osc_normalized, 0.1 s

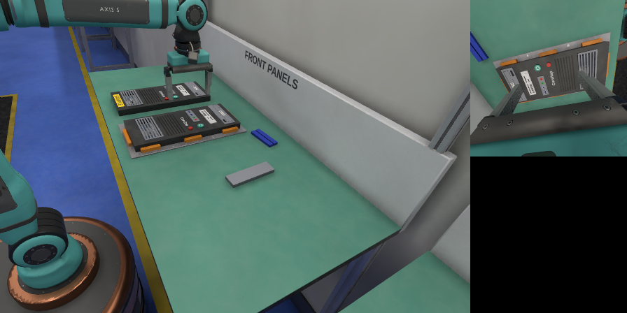R 567 -33 162, 0 0 -100, -99 14 0, 110. Camera 183 -726 525, 52 60 -61, 80 -60 8

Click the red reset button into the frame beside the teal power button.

done
